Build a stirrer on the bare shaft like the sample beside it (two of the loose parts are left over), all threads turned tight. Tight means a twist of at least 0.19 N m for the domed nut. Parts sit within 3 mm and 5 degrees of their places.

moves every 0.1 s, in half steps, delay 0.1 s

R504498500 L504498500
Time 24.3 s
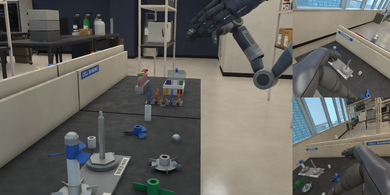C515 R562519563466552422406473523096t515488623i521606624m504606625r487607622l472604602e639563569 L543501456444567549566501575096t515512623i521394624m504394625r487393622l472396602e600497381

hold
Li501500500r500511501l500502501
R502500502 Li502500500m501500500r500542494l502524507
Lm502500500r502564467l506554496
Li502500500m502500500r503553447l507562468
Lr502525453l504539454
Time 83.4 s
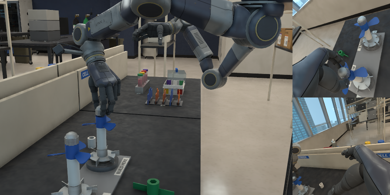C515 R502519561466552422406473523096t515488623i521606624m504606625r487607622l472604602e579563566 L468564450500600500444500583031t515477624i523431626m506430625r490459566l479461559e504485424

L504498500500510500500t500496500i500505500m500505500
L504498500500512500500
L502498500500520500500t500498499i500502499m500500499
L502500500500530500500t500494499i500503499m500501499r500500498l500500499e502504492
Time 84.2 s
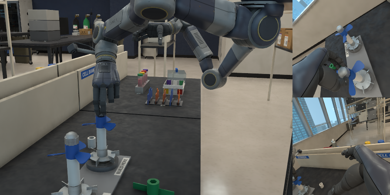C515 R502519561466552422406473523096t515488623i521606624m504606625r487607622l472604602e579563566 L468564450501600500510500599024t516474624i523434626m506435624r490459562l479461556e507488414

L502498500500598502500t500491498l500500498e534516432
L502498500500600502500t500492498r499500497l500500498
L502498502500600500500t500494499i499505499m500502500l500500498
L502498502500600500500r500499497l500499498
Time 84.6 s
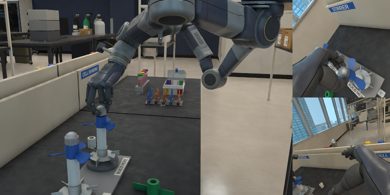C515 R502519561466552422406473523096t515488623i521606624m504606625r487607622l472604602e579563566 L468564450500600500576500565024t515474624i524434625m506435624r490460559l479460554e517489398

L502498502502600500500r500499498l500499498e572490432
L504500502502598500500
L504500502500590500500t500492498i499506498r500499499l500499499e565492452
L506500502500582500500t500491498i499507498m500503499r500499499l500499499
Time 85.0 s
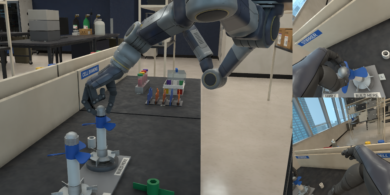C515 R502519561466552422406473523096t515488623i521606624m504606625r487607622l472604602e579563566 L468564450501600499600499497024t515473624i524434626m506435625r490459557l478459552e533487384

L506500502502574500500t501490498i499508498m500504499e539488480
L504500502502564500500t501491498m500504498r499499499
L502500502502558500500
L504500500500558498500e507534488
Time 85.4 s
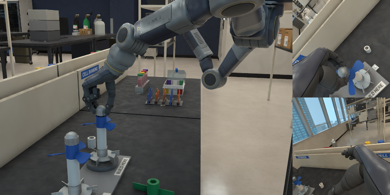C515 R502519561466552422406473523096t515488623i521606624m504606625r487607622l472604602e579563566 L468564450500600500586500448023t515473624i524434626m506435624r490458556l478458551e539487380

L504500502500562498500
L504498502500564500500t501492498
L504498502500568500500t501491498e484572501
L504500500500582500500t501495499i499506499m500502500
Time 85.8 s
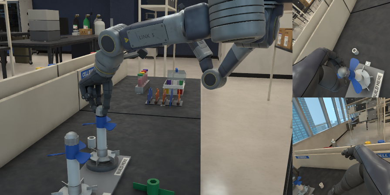C515 R502519561466552422407473523096t515488623i521606624m504606625r487607622l472604602e579563566 L468564450500600500552500414023t515473624i524434626m506435624r489457556l478458551e539501379

L504500502500594500500e444552533
L504500502500600500500
L506500500500602500500t501494499m500503499e423516559
L506500500500602500500
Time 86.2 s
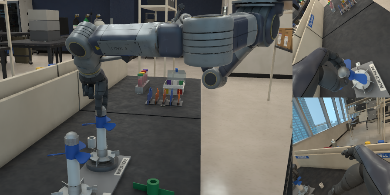C515 R502519561466552422406473523096t515488623i521606624m504606625r487607622l472604602e580563566 L468564450500600501471501404024t515474624i523434626m506435625r489457556l478458551e525510388

L506500500498602502500t501492498i500506498e424492575
L506500500498600502500t501491498m500503499
L504498498498596500500t501489498i500506498e441482580
L504498498498562500500
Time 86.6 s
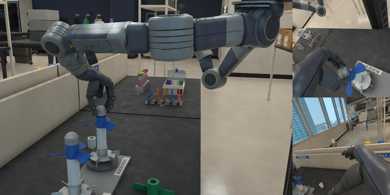C515 R502519561466552422406473523096t515488623i521606624m504606625r487607622l472604602e579563566 L468564450500600501418501442024t515474624i524435625m506436625r489457556l478458551e511508404

L504498498498522500500t502491498
Lt501493498i499505499m500502499
Lt502492498
Lt502491498i499506499m500503499
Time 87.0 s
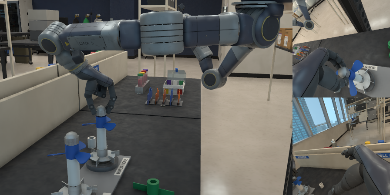C515 R502519561466552422407473523096t515488623i521606624m504606625r487607622l472604602e579563566 L468564450500600501413500451024t515474624i524434626m506435625r489457556l478458551e509507406

Lt502490498i499507498
Le498514504
Le498522504
Le500526504
L504498500500498500500t501495499i500503499m500502499
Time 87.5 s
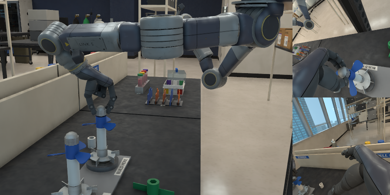C515 R502519561466552422406473523096t515488623i521606624m504606625r487607622l472604602e579563566 L468564450500600500413500451024t515474624i524435625m506436625r489457556l478458551e510511406

L504498500500494500500t501500500i500500501m500501500
L504498498498488500500t500501500i500498500m500498500
L504498498498482500500t500503500i500497500m500497500e505496490
L504500500500458502500t500503500i500496500m500496500
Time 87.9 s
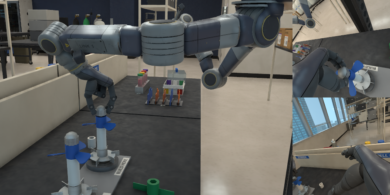C515 R502519561466552422406473523096t515488623i521606624m504606625r487607622l472604602e579563566 L468564450501600500416500445027t514476624i524434626m506434625r489457556l478458551e511511405

L504498500500424502500t501506500i500493500m500493500r500501502l500501501e545512441
L504498500500400500500t501504500r500501504l500501504
L502498500502392500500t500502500l500501503
L502498502502392502500r500501506l501501505
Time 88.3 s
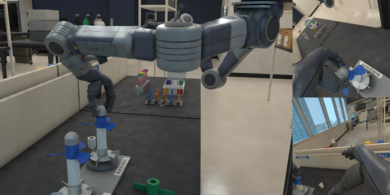C515 R502519561466552422406473523096t515488623i521606624m504606625r487607622l472604602e579563566 L468564449500600499462499407038t515481624i524427626m506427625r490459559l478459553e524516390

L502496502500392502500
L502496502500398502500r500501505l500500503e567490454
L502498502502408502500r500500502l500500502
L502498502502416500500r500500502e535458476
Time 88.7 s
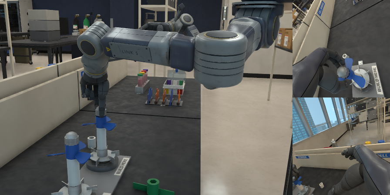C515 R502519561466552422406473523096t515488623i521606624m504606625r487607622l472604602e579563566 L468564449500600499539499408039t515481624i524426626m506427625r490460565l478460558e539515379

L504498502502422500500
L504498502500426500500l501500501e506468496
L504498502500428500500
L502498502500426500500l501501501
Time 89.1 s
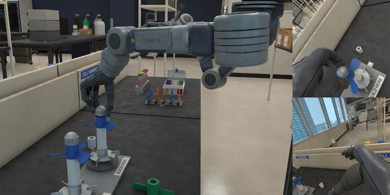C515 R502519561466552422406473523096t515488623i521606624m504606625r487607622l472604602e579563566 L468564450501600500584499445039t515481624i524426626m506427625r490459566l478460559e542507377

L500498502500424500500
L500498502500420500500
L500498500500408502500e434506540
L500498500500396502500
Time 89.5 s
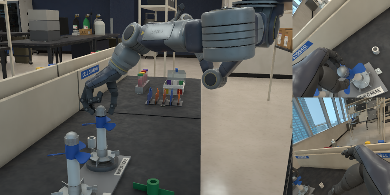C515 R502519561466552422406473523096t515488623i521606624m504606625r487607622l472604602e579563566 L468564450501600500600499502039t515481624i524426626m506427625r490460566l479461560e532507383

L502498502500392500500e408508576
L502498502498392498500
L502498500498392498500e421490591
Re500496498 L506500500500392498500e433448586
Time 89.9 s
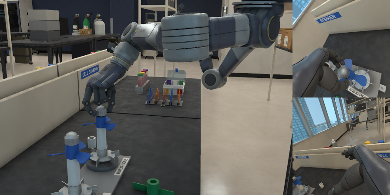C515 R502519561466552422406473523096t515488623i521606624m504606625r487607622l472604602e579563566 L468564450500600501567499574039t515481624i524426626m506427625r490460566l479461560e514508399

L506498500498392498500e445430587
L504498500498392498500e459436583
L502496502500392500500e472440574
L500496502500402502500e482454561
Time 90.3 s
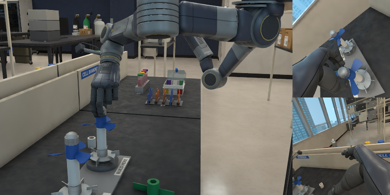C515 R502519561466552422407473523096t515488623i521606624m504606625r487607622l472604602e579563566 L468564450501600500491500600039t515481624i524426626m506427625r490460566l479461560e505493416

L500496500500442500500e490476537
hold
hold
hold
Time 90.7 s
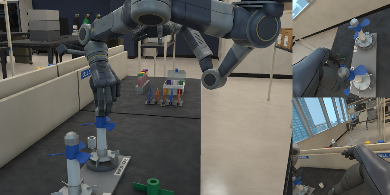C515 R502519561466552422407473523096t515488623i521606624m504606625r487607622l472604602e579563566 L468564450500600500456500590039t515481624i524426626m506427625r490460566l479461560e504490421

L504500502502502502500t500495500i500506500m501504501
L502500502502504502500e500488506
L502498500500506500500t500495500i500506500m500504500e501482510
L504496500500510500500t500496500i500505500m500506500e500486508
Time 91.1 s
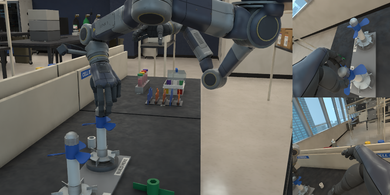C515 R502519561466552422406473523096t515488623i521606624m504606625r487607622l472604602e579563566 L468564450500600501458499591031t515476624i524431626m507430626r490460566l479461560e504487421

L504498500500512500500t500496500e500492504
L502498500500514500500t500499500i500501500
L502498500500520500500t500497499i499503499m500500499
L502500500500530500500t500492498i499506498m500502498r500500497l500500498e503504490
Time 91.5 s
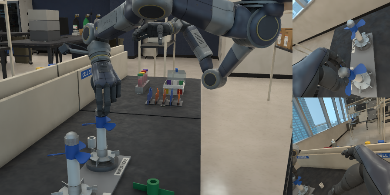C515 R502519561466552422407473523096t515488623i521606624m504606625r487607622l472604602e579563566 L468564450500600500468500595026t515475625i524433626m506434626r490460566l479461560e505486421

L502500500500558500500l501500497e508516469
L504500500500588500500m500503499e517524447
L504498500500600502500t500491498m500504499r500500497l501499497e526524434
L504498500500602502500t499490498i499506499e534518432
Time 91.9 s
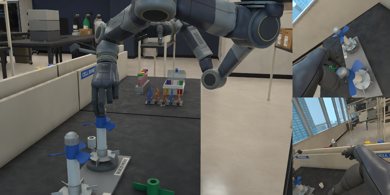C515 R502519561466552422406473523096t515488623i521606624m504606625r487607622l472604602e579563566 L468564450500600500518499598024t516474624i524434625m506434625r490460563l479461557e509489410

L504498500500604500500t499489498m500505499r500500497l500500498e546516423
L504498500500604500500r500500497l500500498
L504500500500604502500l500500498
L504500500500604502500r500499497l500499498
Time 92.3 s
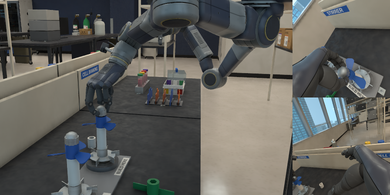C515 R502519561466552422406473523096t515488623i521606624m504606625r487607622l472604602e579563566 L468564450500600500583499556024t516473624i524434626m506434625r490460560l479461554e521491393

L504500500500598500500e575496439
L504500500500592500500
L504500500502582500500t498490497r500499498l500499499e554490467
L504500500502568500500
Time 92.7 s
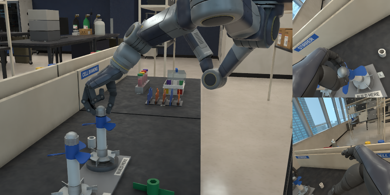C515 R502519561466552422406473523096t515488623i521606624m504606625r487607622l472604602e579563566 L468564450500600500599500487024t516473624i524434626m506434625r490459558l478460552e536489382

L504500500502560500500
L504500500500560500500
L504500498500560500500m500506498r500498499l500499499
L502500498502558500500e502546492
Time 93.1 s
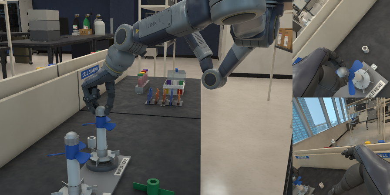C515 R502519561466552422406473523096t515488623i521606624m504606625r487607622l472604602e579563566 L468564450500600499582499443024t515473624i524434626m506433625r490458556l478459552e540492379

L502498500502558500500
L502498500500568500500
L502500500500582500500t499491498m500505498e467570516
L502500500500592500500t499494499i500504499m500504499
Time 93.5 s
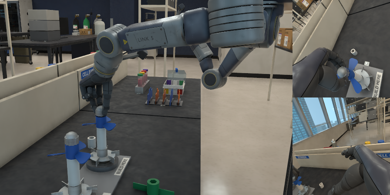C515 R502519561466552422407473523096t515488623i521606624m504606625r487607622l472604602e579563566 L468564450500600500545500411024t515473624i524435626m506434625r490457556l478458551e537506379

L502500500500598502500e431528546
L502500500500602502500t499492498m500504498
L502498500498604500500t499491498i499505499m500505498e420500569
L502500500498604500500t499490498
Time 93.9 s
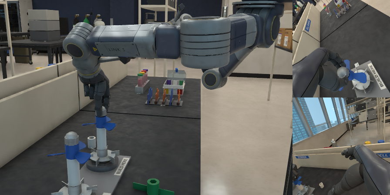C515 R502519561466552422407473523096t515488623i521606624m504606625r487607622l472604602e579563566 L468564450500600501472501404024t515473624i524435626m506434625r490457556l478458551e522510391

L502500500498604502500e425488585
L504498502498584502500
L504498502498544500500i499505498
hold
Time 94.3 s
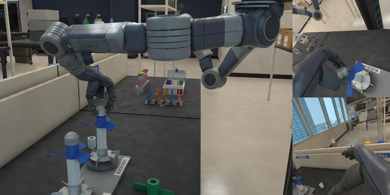C515 R502519561466552422406473523096t515488623i521606624m504606625r487607622l472604602e579563566 L468564450500600501419501442024t515474624i524436626m507434625r490457556l478458551e511509404

hold
hold
Lt500492498i500502500m500503499
Le496516506
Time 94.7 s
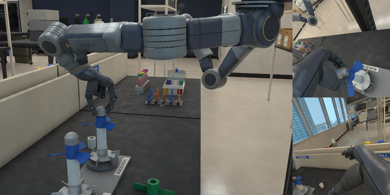C515 R502519561466552422407473523096t515488623i521606624m504606625r487607622l472604602e579563566 L468564450500600501417501444024t515474624i524436625m507434625r490457556l478458551e511508404

Le496534508
Li499503499e500540508
Le499536510
L502498502498498500500t500496499i500501499m500502499
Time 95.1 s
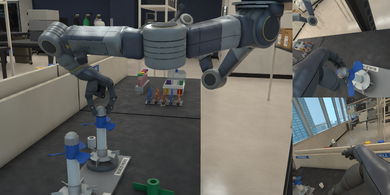C515 R502519561466552422406473523096t515488623i521606624m504606625r487607622l472604602e579563566 L468564450500600501417501444024t515474624i524435625m507434625r490457556l478458551e511516405

L502498502498494500500t500501500i500499500m500499500
L502498502500486502500t500502500i500498500m500498500
L504498502500480502500t500503500i500497500m500497500
L504500500500452500500t500504500i500496500m500496500e526508466
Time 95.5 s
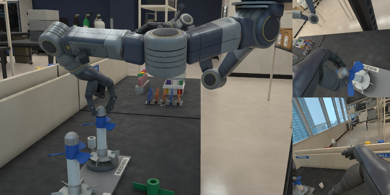C515 R502519561466552422406473523096t515488623i521606624m504606625r487607622l472604602e579563566 L468564450500600500422500438028t515476624i524433625m507432625r490457556l478458551e513518403

L502500500500418500500t500506500i500493500m500494500r500501502l500501501
L504498498500400500500t500503500r500502506l501503503
L504498498502396500500r500502504l501502506
L502498500502396500500r500503504l501501504
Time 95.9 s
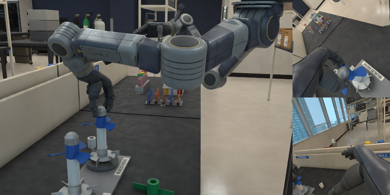C515 R502519561466552422406473523096t515488623i521606624m504606625r487607622l472604602e579563566 L468565450500600500473500404039t515480624i524427625m507426625r490458559l478460553e527524390

L502496502500396500500r500501505l500500502
L504498502500398500500l500500502e568508460
L504498502500404500500
L502496502502410500500r500500502e535476474
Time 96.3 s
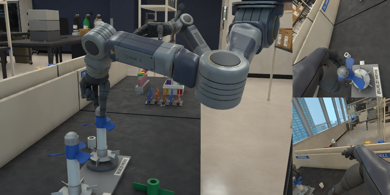C515 R502519561466552422406473523096t515488623i521606624m504606625r487607622l472604602e579563566 L468565449500600500549499413039t515480624i524426625m507426625r490460564l478460557e541526381

L502498502502414502500l500500502
L502500502500416500500
L502498502500414498500
L502498502500412500500e459498520
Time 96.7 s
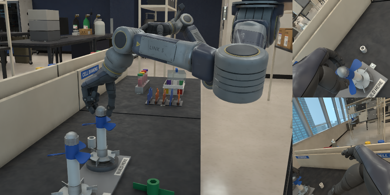C515 R502519561466552422406473523096t515488623i521606624m504606625r487607622l472604602e579563566 L468564450500600500592500460039t515480624i524426625m507426625r490460566l478460559e541523380

L502498502500408500500l501501501
L500498500500400500500e423504551
L500498500500394500500
L502498500498394500500e413508579
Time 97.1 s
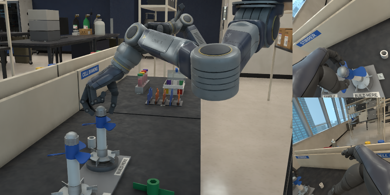C515 R502519561466552422407473523096t515488623i521606624m504606625r487607622l472604602e579563566 L468564450500600501595500531039t515480624i524426625m507426625r490460566l479461560e527524390

L504500500498394498500e415476579
L502500500498394498500e422444573
L502498500498394498500e432412568
L504496500500394498500e446400565
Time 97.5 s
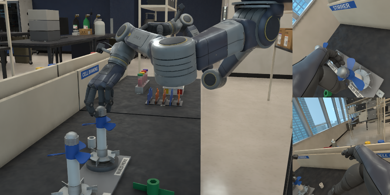C515 R502519561466552422406473523096t515488623i521606624m504606625r487607622l472604602e579563566 L468565450500600501544499590039t515480624i524426625m507426625r490460566l479461560e510514405

Re500496498 L504494500500394500500e460412565
L502496500500394500500e471434560
L500498500500418500500e481460547
L502496502500462500500
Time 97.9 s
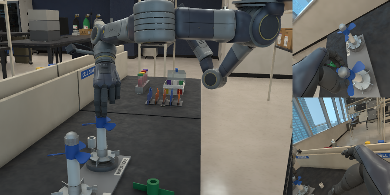C515 R502519561466552422407473523096t515488623i521606624m504606625r487607622l472604602e579563566 L468564450499600500467500594039t515480624i524426625m507426625r490460566l479461560e504499417

hold
hold
hold
L502500500
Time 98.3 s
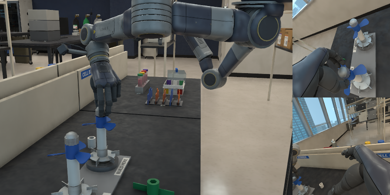C515 R502519561466552422407473523096t515488623i521606624m504606625r487607622l472604602e579563566 L468564450500600500458500591039t515480624i524426625m507426625r490460566l479461560e504498417

hold
L500500500
L502500500
hold
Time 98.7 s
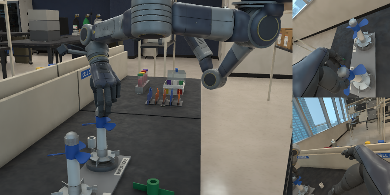C515 R502519561466552422406473523096t515488623i521606624m504606625r487607622l472604602e579563566 L468564450500600500458500591039t515480624i524426625m507426625r490460566l479461560e504498418

hold
hold
L502498500t500495500i500505500m500505500e498492506
L502498500500504500500e500486504
L502498500500506498500t500495500i500505500m500505500e500482506
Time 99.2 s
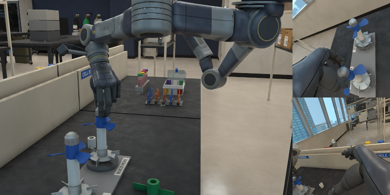C515 R502519561466552422406473523096t515488623i521606624m504606625r487607622l472604602e579563566 L468565450500600500460500591032t515477624i524430625m507429625r490460566l479461560e504497418

L504496500500508498500t500496500i500505500m500505500e500482506
L502496500500512500500t500501500i500505500m500505500e502484502
L502498500500514500500t500497500i500501500m500501500l500500499e504482500
L502498500500518500500t501493498i499501499m500501499r500500498l500499498e502474506
